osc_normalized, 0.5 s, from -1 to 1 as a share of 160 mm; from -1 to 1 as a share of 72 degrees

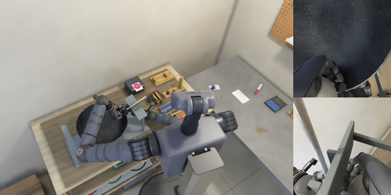R 496 211 177, -27 87 42, 95 31 -4, 0, tips 17 36 107, 19 53 108, 7 45 63, -10 42 56, -22 42 51. L 490 212 179, 30 -81 -50, 41 -37 83, 0, tips 18 -36 106, 19 -54 108, 6 -44 67, -10 -41 60, -22 -40 55. Base. Camera -417 386 1478, 58 -22 -78, -33 -94 2

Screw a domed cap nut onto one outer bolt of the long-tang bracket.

[0.000, 0.000, 0.000, 0.000, 0.000, 0.000, 0.99, 0.000, 0.000, 0.000, 0.000, 0.000, 0.000, 0.000, 0.000, 0.000, 0.000, 0.000, 0.000, 0.000, 0.000, 0.000, 0.025, 0.019, -0.009, 0.272, -0.721, -0.404, 1.00, -0.004, 0.011, 0.006, 0.000, 0.000, 0.000, 0.000, 0.000, 0.000, 0.000, 0.000, 0.000, 0.000, 0.000, 0.000, 0.000, 0.000, 0.000]
